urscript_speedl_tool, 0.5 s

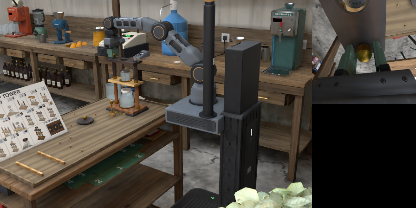R -273 485 2205, -1 100 0, -61 -1 -79, 35. Base. Camera 833, -1 34 94, 100 4 0

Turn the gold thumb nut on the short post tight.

speedl(in_tool([0.001, 0.001, -0.001, 0.00, 0.00, -2.08]), a=5)
rq_move(160)
set_base([0.000, 0.000, 0.000])
